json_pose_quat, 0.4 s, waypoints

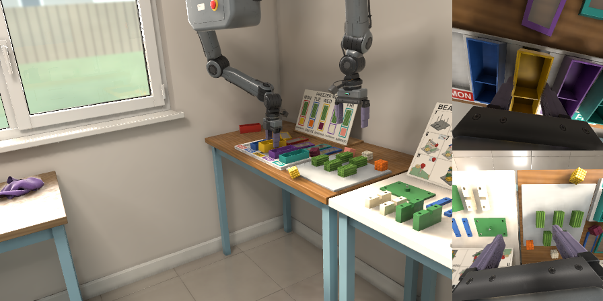R 133 -525 1041, 0 0 -100, 0 100 0, 94. L 197 -32 856, -2 6 -100, -17 -98 -6, 51. Base. Camera -1021 -1334 1400, 56 77 -30, 79 -60 -9
{"right": {"position": [0.133, -0.525, 1.041], "rotation": [0.000, 0.000, -1.000, 0.000], "gripper": 0.094}, "left": {"position": [0.197, -0.032, 0.856], "rotation": [0.029, -0.996, 0.087, 0.012], "gripper": 0.051}, "base": [0.000, 0.000, 0.000]}

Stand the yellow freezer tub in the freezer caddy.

{"left": {"position": [0.198, -0.035, 0.849], "gripper": 0.047}}
